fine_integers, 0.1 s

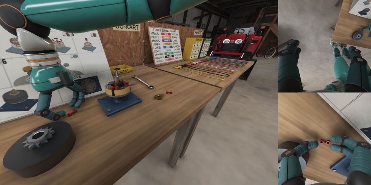R 493 -75 11, -1 -1 -100, 51 -86 0, 29, tips 0 -23 129, 12 22 130, -12 23 130. L 445 355 426, 0 0 -100, 0 -100 0, 126, tips 0 75 145, 12 -74 147, -12 -74 147. Base. Head -46 30. Camera 171 -65 213, 60 -62 -50, -72 -70 0
49289,-7466,1139,30280,8262,-143,2877,0,-2345,12927,1151,2223,13035,-1152,2261,13048,44489,35537,42604,31372,5,40,12610,0,7514,14544,1151,-7408,14653,-1152,-7408,14653,0,0,0,-8007,5187

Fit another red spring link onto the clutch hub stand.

49225,-7393,239,30205,8500,-58,2929,0,-2380,12875,1152,2249,13046,-1152,2271,13040,44492,35542,42606,31372,5,40,12610,0,7514,14544,1152,-7408,14653,-1151,-7408,14653,3,18,0,-8002,5185
